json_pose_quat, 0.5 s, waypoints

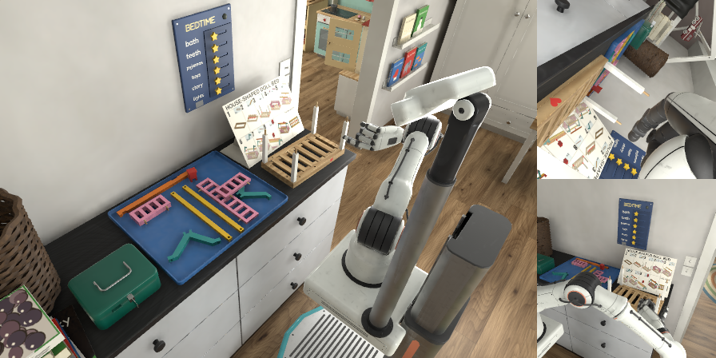R 442 -518 167, 100 0 -1, 0 100 0, 83, tips 22 -5 177, 22 136 178, 8 62 106, -14 57 93, -30 56 85. Base. Camera -156 758 1086, 49 -57 -67, -75 -66 2
{"arm": {"position": [0.442, -0.518, 0.167], "rotation": [0.702, 0.001, 0.712, 0.002], "gripper": 0.083, "thumb": [0.022, -0.005, 0.177], "index": [0.022, 0.136, 0.178], "middle": [0.008, 0.062, 0.106], "ring": [-0.014, 0.057, 0.093], "little": [-0.030, 0.056, 0.085]}, "base": [0.000, 0.000, 0.000]}

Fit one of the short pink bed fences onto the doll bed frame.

{"arm": {"position": [0.475, -0.395, 0.204], "rotation": [0.671, -0.118, 0.726, 0.093], "gripper": 0.049, "thumb": [0.022, 0.018, 0.177], "index": [0.022, 0.111, 0.174], "little": [-0.029, 0.056, 0.085]}}
